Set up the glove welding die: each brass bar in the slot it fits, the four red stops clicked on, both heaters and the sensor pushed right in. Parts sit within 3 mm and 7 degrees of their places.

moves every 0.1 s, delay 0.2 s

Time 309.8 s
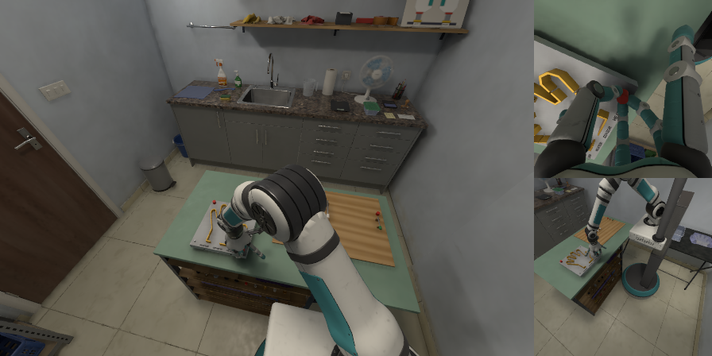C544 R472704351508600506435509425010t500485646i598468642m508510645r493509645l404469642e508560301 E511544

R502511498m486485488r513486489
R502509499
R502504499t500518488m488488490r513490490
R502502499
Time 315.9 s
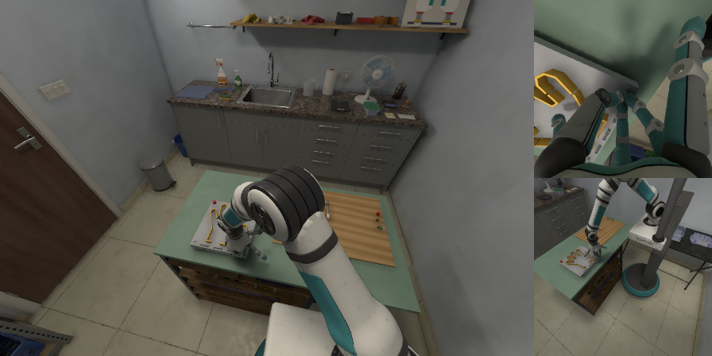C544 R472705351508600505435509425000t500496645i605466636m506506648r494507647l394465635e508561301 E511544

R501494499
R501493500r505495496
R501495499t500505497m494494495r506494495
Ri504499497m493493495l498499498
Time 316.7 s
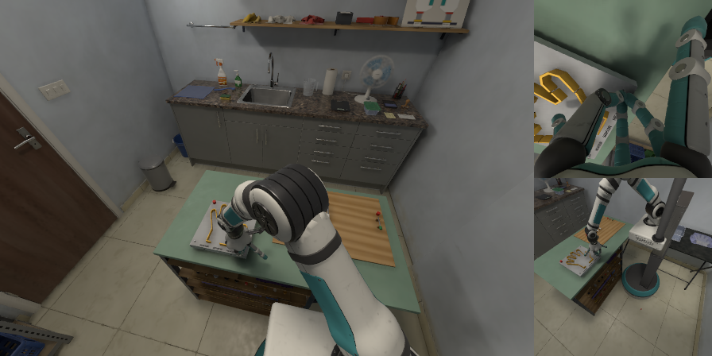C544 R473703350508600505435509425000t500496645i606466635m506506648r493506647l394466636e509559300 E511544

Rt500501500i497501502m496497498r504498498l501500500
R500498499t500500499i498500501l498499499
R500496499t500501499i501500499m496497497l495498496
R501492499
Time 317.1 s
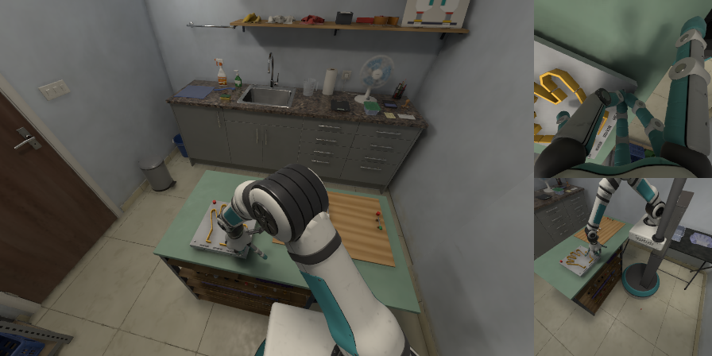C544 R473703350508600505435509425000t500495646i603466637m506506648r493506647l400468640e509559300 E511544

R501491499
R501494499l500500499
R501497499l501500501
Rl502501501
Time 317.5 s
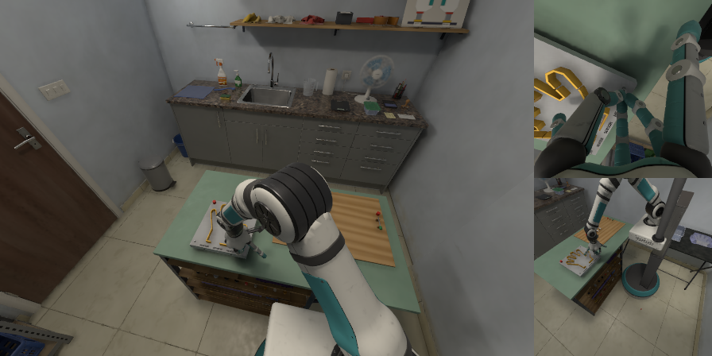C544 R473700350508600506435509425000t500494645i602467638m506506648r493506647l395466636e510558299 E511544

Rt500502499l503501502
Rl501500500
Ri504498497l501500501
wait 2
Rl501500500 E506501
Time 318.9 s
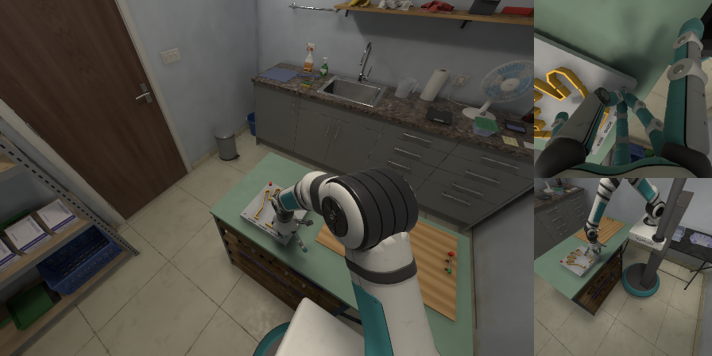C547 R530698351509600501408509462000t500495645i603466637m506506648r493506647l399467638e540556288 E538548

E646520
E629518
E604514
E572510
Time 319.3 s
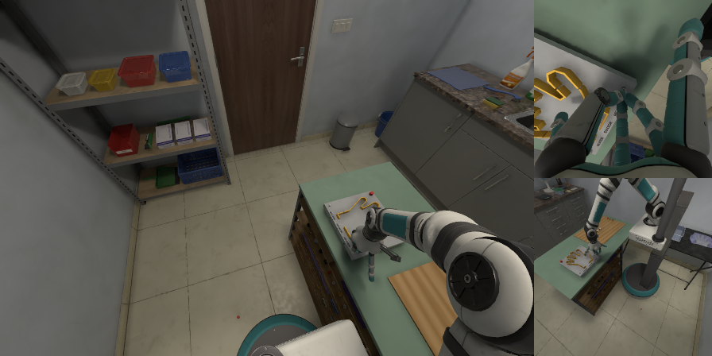C553 R598697306508600495405509529000t500495645i603466637m506506648r493506647l399467638e566555251 E578553

E540505
hold
hold
hold
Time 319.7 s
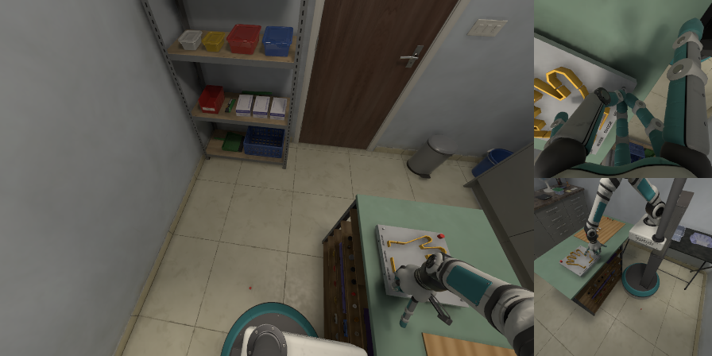C555 R618696266506600492422509562000t500495645i603466637m506506648r493506647l399467638e568554226 E599556

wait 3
E497500
E482500
E457499
E427499
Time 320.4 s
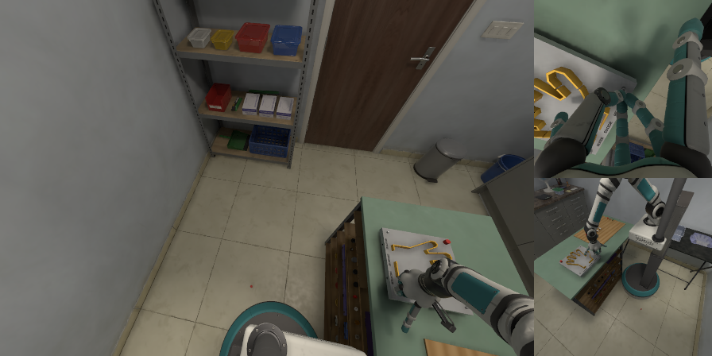C556 R619696264506600492423509563000t500495645i603466637m506506648r493506647l399467638e568554225 E600556

E397498
E372498
E353497
E343497
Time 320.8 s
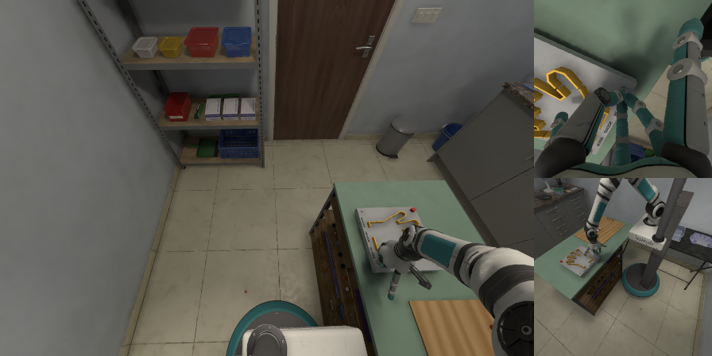C555 R606696294507600494409509541000t500495645i603466637m506506648r493506647l399467638e568554244 E585556

E342497
E350497
Rr504497497 E366497
E389498
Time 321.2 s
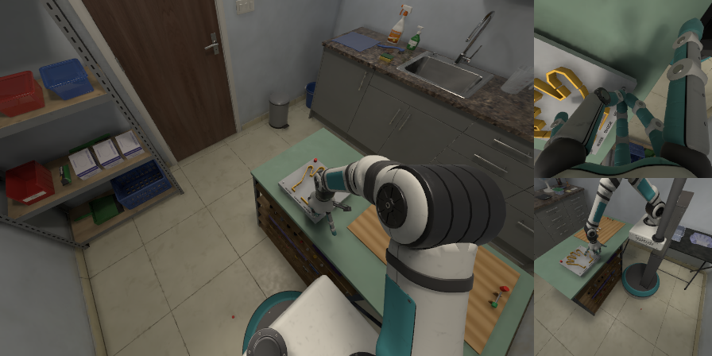C555 R546696347510600500403509476000t500495645i603466637m506506648r493506647l399467638e547554283 E546555

E418499
E451499
hold
hold
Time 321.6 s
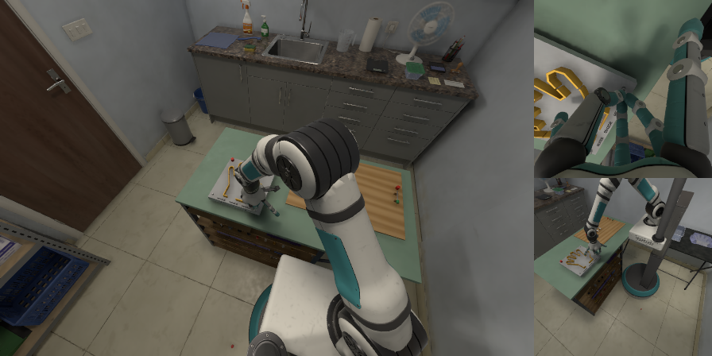C554 R483696355508600505429509430000t500495645i603466637m506506647r493506647l399467638e516554300 E516555

hold
hold
hold
hold
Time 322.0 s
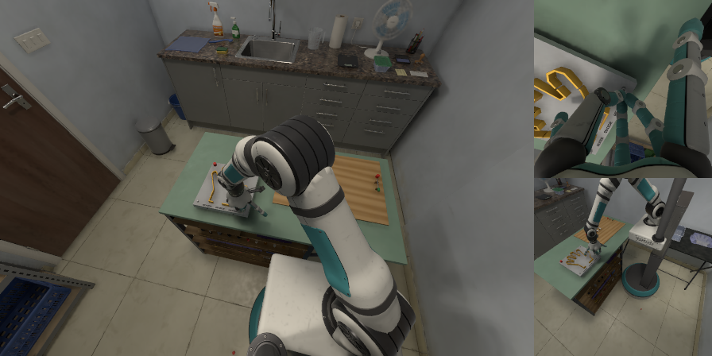C554 R473696353508600505435509425000t500495645i603466637m506506647r493506647l399467638e510554302 E512554

R501495499i504499497m497497498r503498498
R501489499t500498500m499500498r501501498l497499499
R501480498500499500500t500490501i507498494m504507499r497507499l492498495
R503474497499498500500t500486502i507498494m507512500r493513501l490497492
R509478492498493501500t500485501i506498494m507512500r493511500l492498493
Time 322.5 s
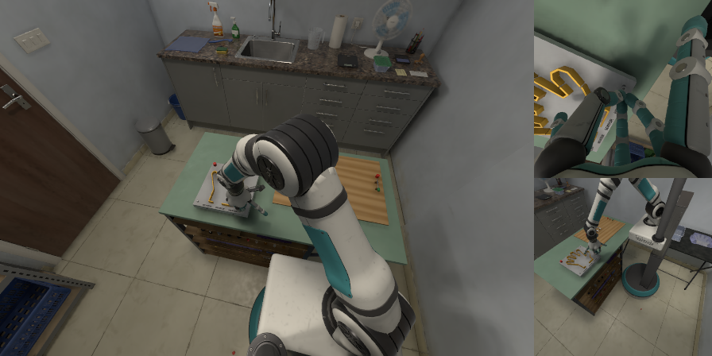C554 R473693353508600505435509425001t500494645i606466635m507507647r493507646l397466637e511553301 E512554

R516488487498487503500i504499496r495507501
R522495483496481504500i503499497r498503500
R527498480495477504500
R527499479495476503500
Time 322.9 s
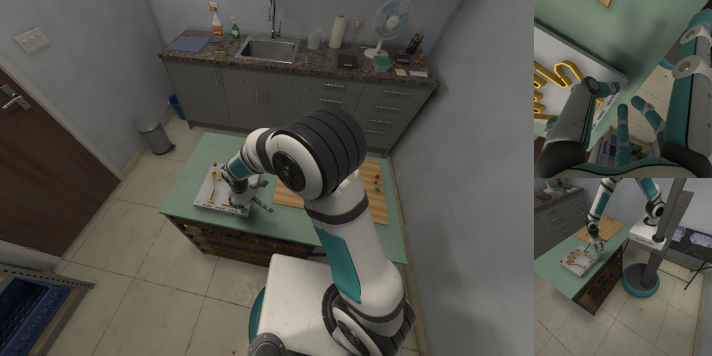C554 R478686349504600503447505416028t500478646i609465632m513518646r487518646l388464630e517546296 E512554

R526499480494477502500i504499496
R522499483495480502500i503499497
R518499486496484502500
R513499489497489501500
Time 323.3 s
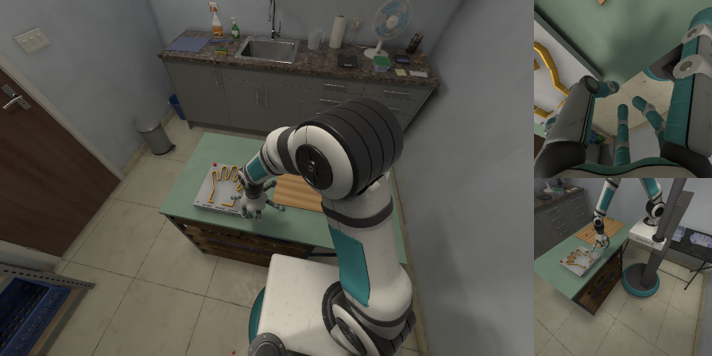C554 R489686340500600496479496402030t500477646i611464631m514519647r486519647l387464629e524542293 E512554

R509499493498493500500
R505499496499496500500
R503499497499498500500
hold
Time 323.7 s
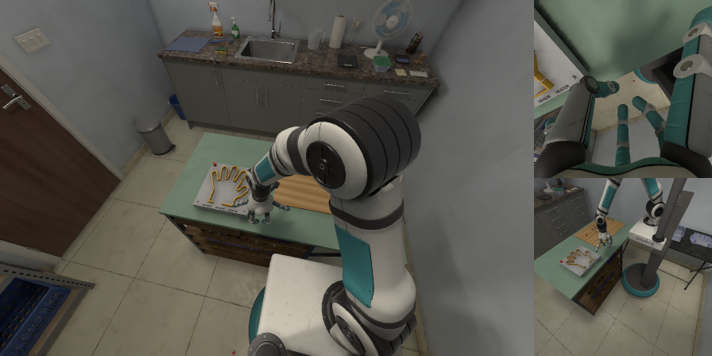C554 R494686337499600492495492400030t500477646i611464631m514519647r486519647l387464629e527540292 E512554

hold
hold
B500500502
B500500507
B500500514
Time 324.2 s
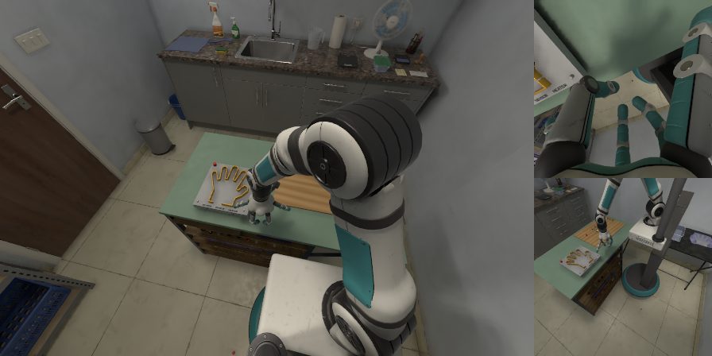C554 R494686336500600491496491400030t500477646i611464631m514519647r486519647l387464629e527540292 E512554

B500500522
B500500529
B500501536
B500501543
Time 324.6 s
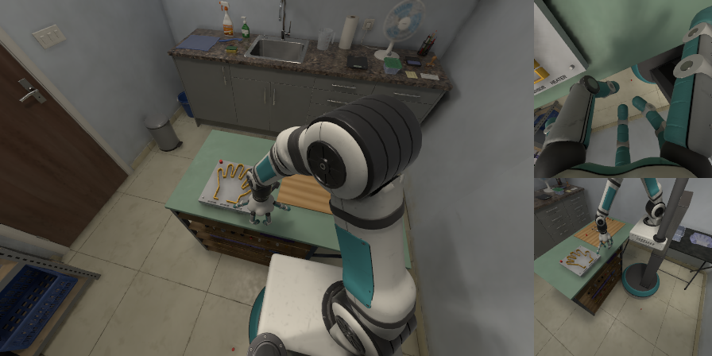C554 R494686336500600491496491400030t500477646i611464631m514519647r486519647l387464629e527540292 E512554

B500501550
B500500556
B500500561
B500501565
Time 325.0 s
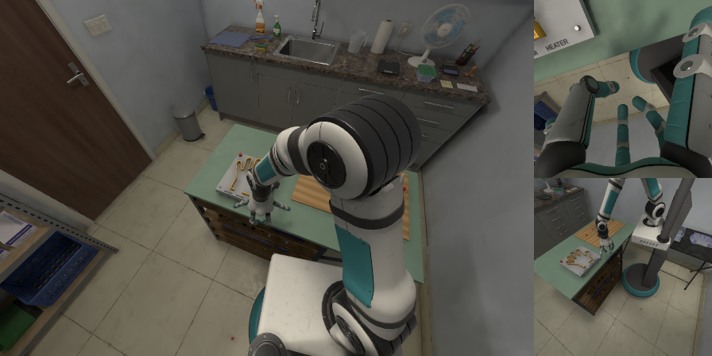C554 R494686336500600491496491400030t500477646i611464631m514519647r486519647l387464629e528540293 E512554

B500501570
B500501574
B500501576
B500501579
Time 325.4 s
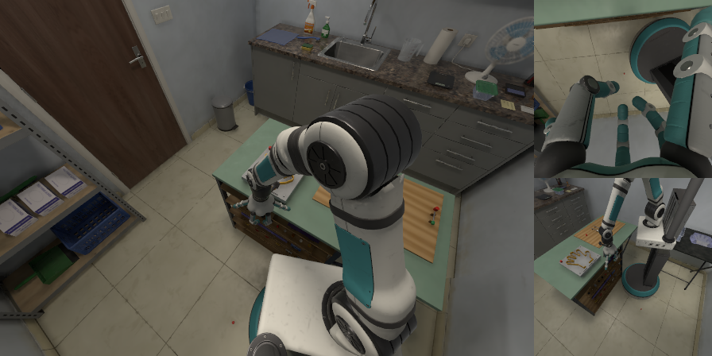C554 R494686336500600491496491400030t500477646i611464631m514519647r486519647l387464629e528540293 E512554

B500501581
B500501581
B500501581
B500501581
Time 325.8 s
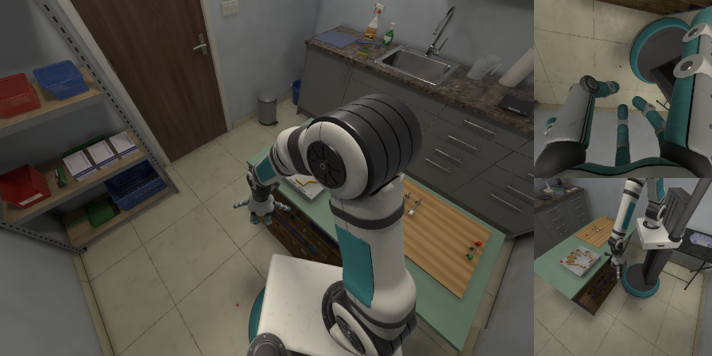C554 R494686336500600491496491400030t500477646i611464631m514519647r486519647l387464629e529540293 E512554

B500501580
B499501578
B499501575
B500501572
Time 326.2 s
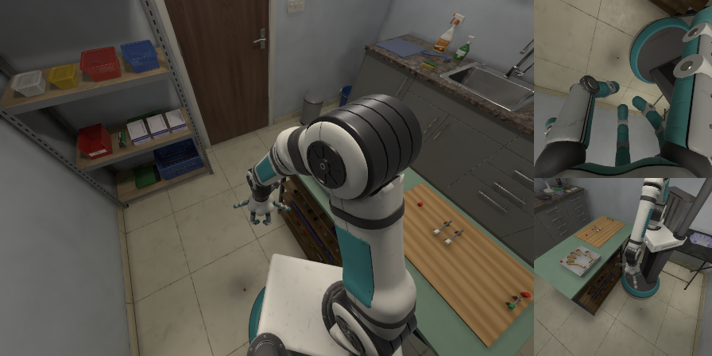C554 R494686336500600491496491400030t500477646i611464631m514519647r486519647l387464629e529540293 E512554

B500501568
B500500563
B500500558
B500501552
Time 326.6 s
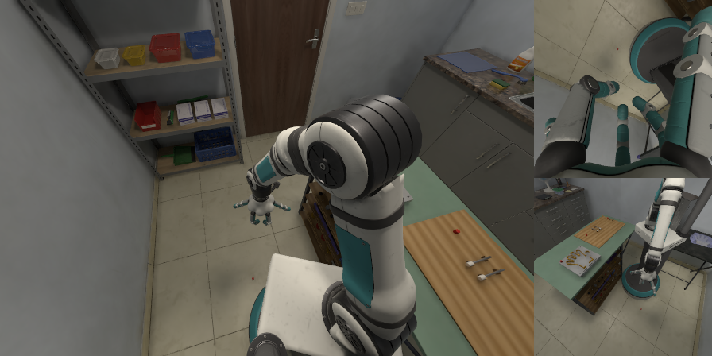C554 R494686336500600491496491400030t500477646i611464631m514519647r486519647l387464629e528540293 E512554

B500501546
B500500540
B500500533
B500500525
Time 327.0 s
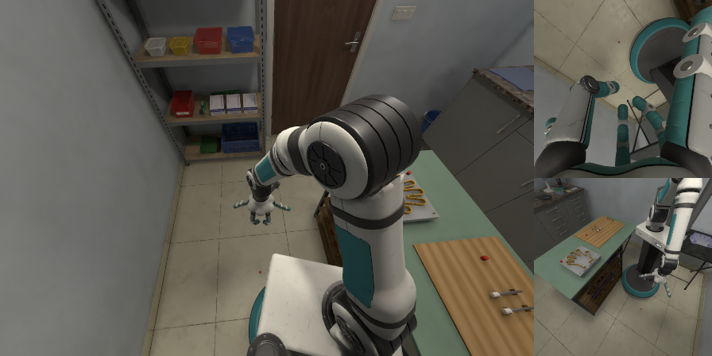C554 R494686336500600491496491400030t500477646i611464631m514519647r486519647l387464629e528540293 E512554

B500500518
B500500511
hold
hold
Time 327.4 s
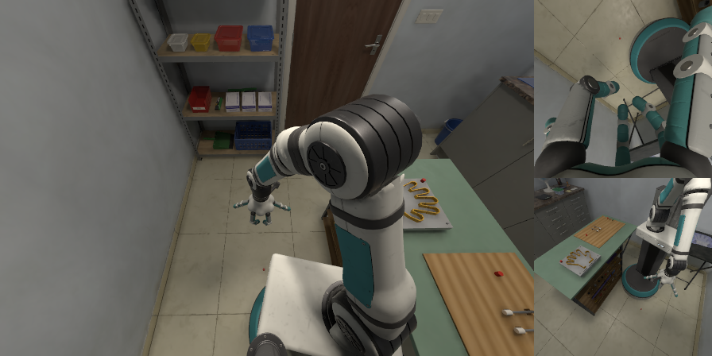C554 R494686336500600491496491400030t500477646i611464631m514519647r486519647l387464629e527540292 E512554

hold
R501500499
R501503499e499504500
R501507499e499508500
R501510499e500512500
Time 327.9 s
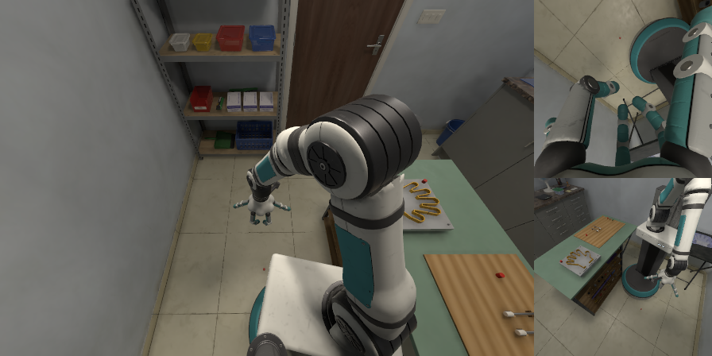C554 R494686336500600491496491400030t500477646i611464631m514519647r486519647l387464629e527540292 E512554

R500513499e500515500
R500516499e500518500
R501519499e499520500
R501522499e499522502
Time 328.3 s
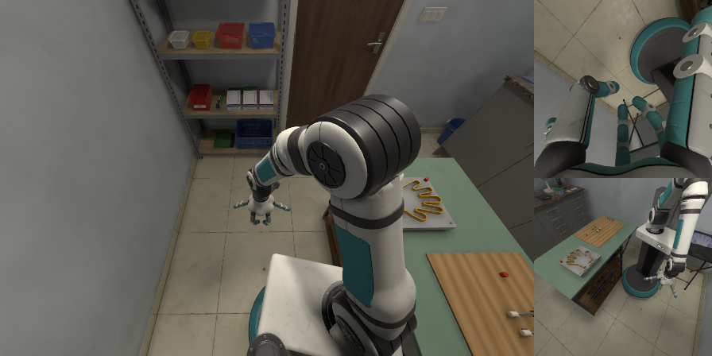C554 R494686336500600491496491400030t500477646i611464631m514519647r486519647l387464629e527540292 E512554

R501525499e497523503
R501523499e498522503
R501519499e499520501
R501518499e500519500
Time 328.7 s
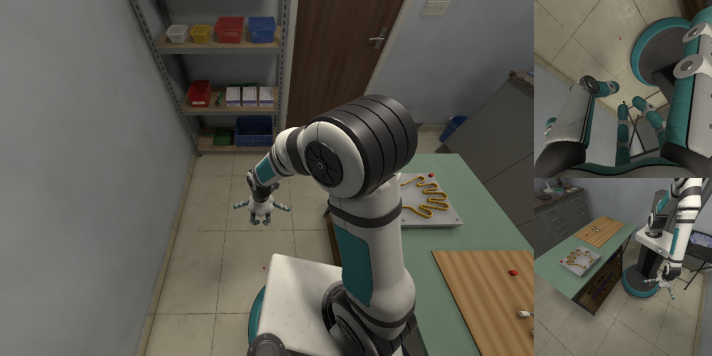C554 R494687336500600491496491400030t500477646i611464631m514519647r486519647l387464629e526541293 E512554

R501519499e499520500
R501519499e499521500
R500519499e499521500
R500518499e500520500
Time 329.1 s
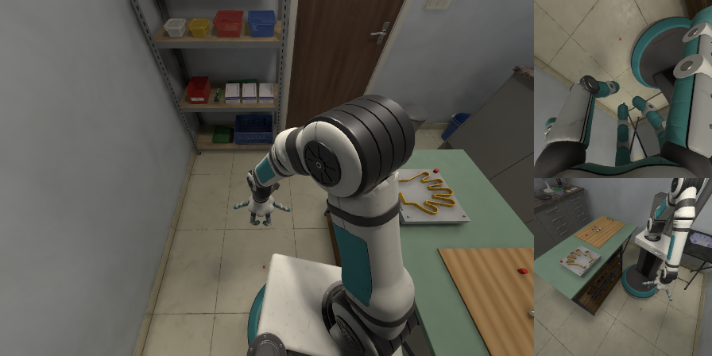C554 R494688336500600491496491400030t500477646i611464631m514519647r486519647l387464629e526541293 E512554

R501518499e500520500
R501519499e499520500
R501519500e499520501
R501518500e499520500
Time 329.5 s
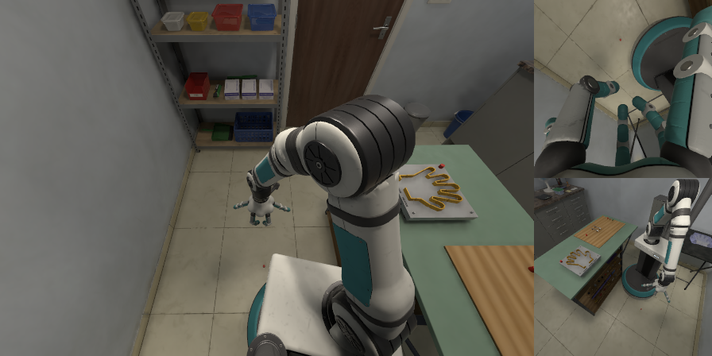C554 R494687336500600491496491400030t500477646i611464631m514519647r486519647l387464629e526541293 E512554

R501518499e500520499
R500520499e499521500
R500520499e499521500
R501520499e499521501
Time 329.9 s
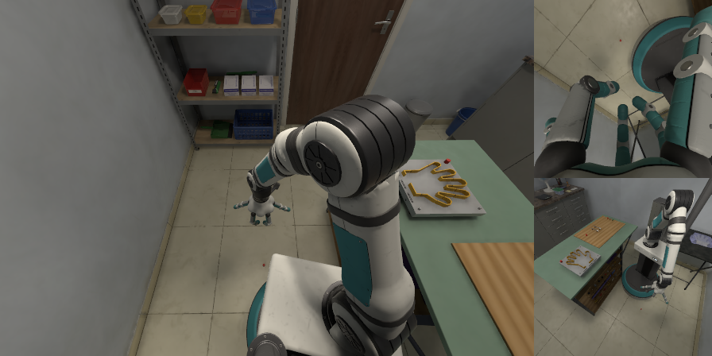C554 R494687336500600491496491400030t500477646i611464631m514519647r486519647l387464629e526541293 E512554

R501518499e500519500
R501517499e500519499
R500519499e499520500
R500519499e499521501
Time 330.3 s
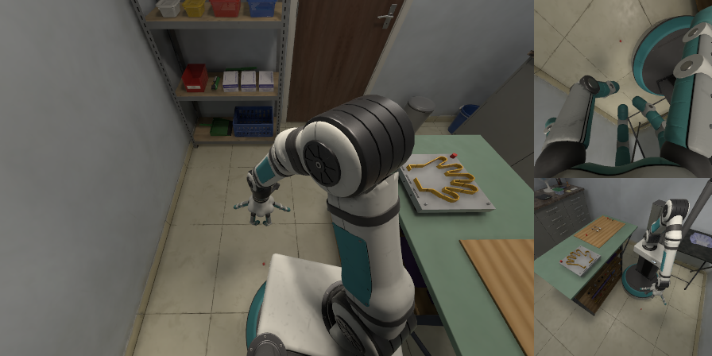C554 R494688336500600491496491400030t500477646i611464631m514519647r486519647l387464629e526541293 E512554

R501518500e500520500
R501519500e500520500
R501520499e499521501
R500519499e499520500
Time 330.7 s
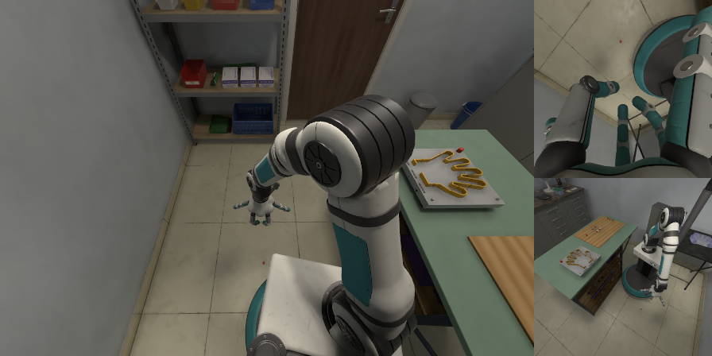C554 R494687336500600491496491400030t500477646i611464631m514519647r486519647l387464629e526541293 E512554

R500518499e500520500
R501518499e500520499
R501519499e500521500
R501520499e499521501
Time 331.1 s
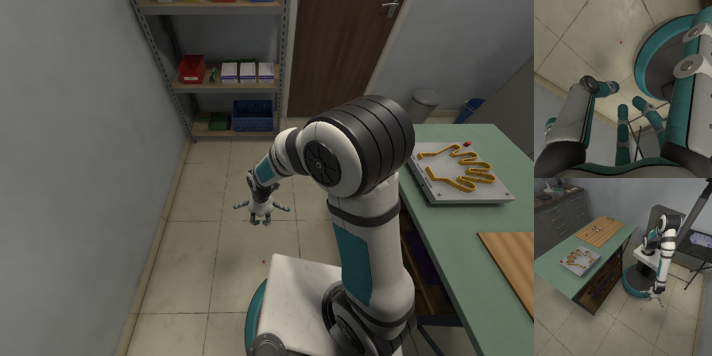C554 R494687336500600491496491400030t500477646i611464631m514519647r486519647l387464629e526541293 E512554

R500520500e499520501
R500519500e499520500
R501519499e500520500
R501519499e500520500
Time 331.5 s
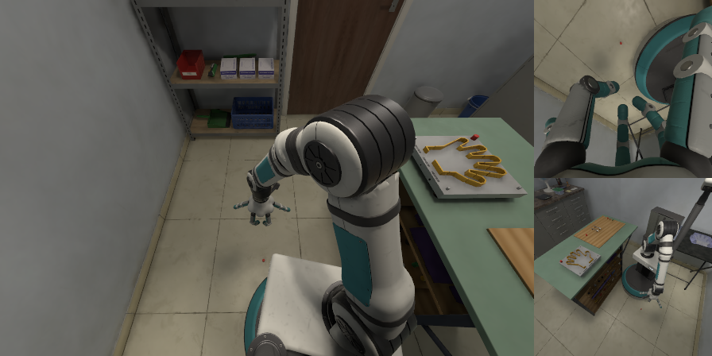C554 R494688336500600491496491400030t500477646i611464631m514519647r486519647l387464629e526541293 E512554

R501518499e500520500
R500516499e501519498
R500513500e502518496
R501510500e501513498
